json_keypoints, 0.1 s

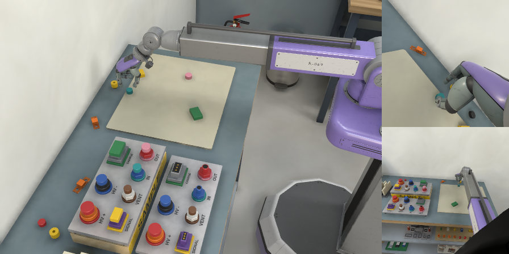R 898 183 70, 0 0 -100, 92 39 0, 18, tips 15 21 122, 15 73 123, 7 36 86, -8 31 78, -18 32 70. Base. Camera 230 1204 1086, 25 -64 -72, -93 -38 1
{"arm": {"points": [897.2, 182.8, 189.6, 880.1, 175.6, 69.5, 915.2, 190.6, 69.7], "thumb": [15.2, 21.4, 122.0], "index": [15.0, 73.3, 123.0], "middle": [6.7, 36.0, 86.4], "ring": [-8.3, 30.9, 78.3], "little": [-18.3, 32.3, 70.2]}, "base": [0.0, 0.0, 0.000]}

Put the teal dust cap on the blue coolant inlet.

{"arm": {"points": [909.7, 166.6, 175.2, 892.4, 159.5, 55.1, 927.3, 174.4, 55.2], "thumb": [15.3, 21.5, 122.0], "index": [15.7, 73.3, 122.7], "middle": [6.7, 36.7, 87.2], "ring": [-8.3, 30.9, 78.0], "little": [-18.0, 32.3, 70.5]}, "base": [-0.1, 0.0, 0.000]}
